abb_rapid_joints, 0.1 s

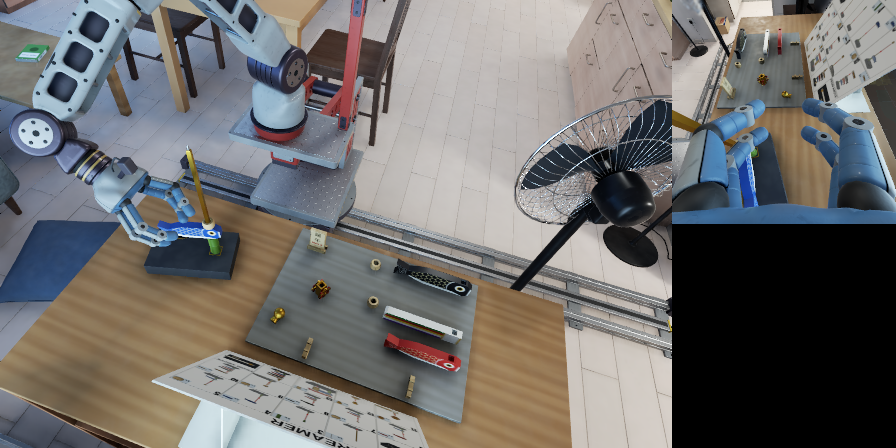R joints 17 35 93 52 79 -39, 877 29 248, 1 80 -60, 100 -2 -1, 41, tips 19 -28 146, 18 28 147, -18 28 146, -18 -28 147. Torso joints 331. Base. Camera 1245 403 854, -62 -12 -78, -29 95 9
MoveAbsJ [16.9,34.6,93.4,51.5,79.2,-38.8], vmax, fine, tool0;
g_MoveTo 40.7;
Set_thumb [18.5,-28.5,146.4];
Set_index [18.4,28.3,146.5];
Set_middle [-18.4,28.4,146.4];
Set_ring [-18.4,-28.1,146.6];
Set_torso [331.2];
Set_base [0.0,0.0,0.0];

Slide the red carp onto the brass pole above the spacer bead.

MoveAbsJ [11.4,33.9,91.9,53.0,76.3,-34.4], vmax, fine, tool0;
g_MoveTo 40.8;
Set_thumb [18.5,-28.7,146.4];
Set_index [18.4,28.9,146.3];
Set_middle [-18.4,28.7,146.4];
Set_ring [-18.4,-28.0,147.1];
Set_base [0.0,0.1,0.0];
